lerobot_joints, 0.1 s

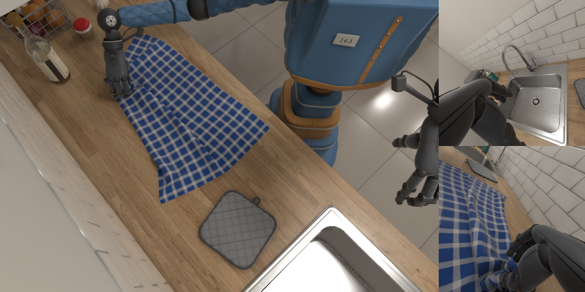R joints -24 44 71 72 79 -85 -65, 194 -738 45, 10 1 -99, 99 8 10, 30, tips 17 24 124, 26 70 125, 6 70 125, -15 70 121. L joints 93 -3 -51 73 40 -109 54, 566 -28 385, 0 0 -100, -100 0 0, 96, tips 17 13 122, 29 -106 123, 6 -107 125, -18 -107 121. Torso joints 448. Camera 784 -379 990, -38 -2 -92, -6 100 0
{"right_j1.pos": -23.8, "right_j2.pos": 43.6, "right_j3.pos": 71.2, "right_j4.pos": 71.9, "right_j5.pos": 78.6, "right_j6.pos": -84.5, "right_j7.pos": -64.7, "right_grip.pos": 31, "right_thumb_x.pos": 16.9, "right_thumb_y.pos": 24.1, "right_thumb_z.pos": 123.6, "right_index_x.pos": 25.6, "right_index_y.pos": 70.1, "right_index_z.pos": 124.5, "right_middle_x.pos": 5.6, "right_middle_y.pos": 70.1, "right_middle_z.pos": 124.7, "right_ring_x.pos": -14.6, "right_ring_y.pos": 70.1, "right_ring_z.pos": 121.0, "left_j1.pos": 93.4, "left_j2.pos": -2.7, "left_j3.pos": -51.5, "left_j4.pos": 73.3, "left_j5.pos": 40.5, "left_j6.pos": -109.4, "left_j7.pos": 53.9, "left_grip.pos": 100, "left_thumb_x.pos": 16.9, "left_thumb_y.pos": 12.6, "left_thumb_z.pos": 122.0, "left_index_x.pos": 29.1, "left_index_y.pos": -106.0, "left_index_z.pos": 123.5, "left_middle_x.pos": 5.6, "left_middle_y.pos": -106.9, "left_middle_z.pos": 124.6, "left_ring_x.pos": -18.0, "left_ring_y.pos": -107.0, "left_ring_z.pos": 121.0, "t1.pos": 448.2}

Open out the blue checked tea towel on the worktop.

{"right_j1.pos": -24.2, "right_j2.pos": 44.0, "right_j3.pos": 71.9, "right_j4.pos": 72.8, "right_j5.pos": 78.8, "right_j6.pos": -85.3, "right_j7.pos": -63.7, "right_grip.pos": 34, "right_thumb_x.pos": 16.9, "right_thumb_y.pos": 22.1, "right_thumb_z.pos": 123.6, "right_index_x.pos": 25.9, "right_index_y.pos": 70.4, "right_index_z.pos": 124.5, "right_middle_x.pos": 5.6, "right_middle_y.pos": 70.3, "right_middle_z.pos": 124.7, "right_ring_x.pos": -14.6, "right_ring_y.pos": 71.2, "right_ring_z.pos": 121.0, "left_j1.pos": 93.4, "left_j2.pos": -2.6, "left_j3.pos": -51.5, "left_j4.pos": 73.3, "left_j5.pos": 40.5, "left_j6.pos": -109.4, "left_j7.pos": 53.9, "left_grip.pos": 100, "left_thumb_x.pos": 16.9, "left_thumb_y.pos": 12.6, "left_thumb_z.pos": 122.0, "left_index_x.pos": 29.1, "left_index_y.pos": -106.0, "left_index_z.pos": 123.5, "left_middle_x.pos": 5.6, "left_middle_y.pos": -106.9, "left_middle_z.pos": 124.6, "left_ring_x.pos": -18.0, "left_ring_y.pos": -107.0, "left_ring_z.pos": 121.0, "t1.pos": 448.2}
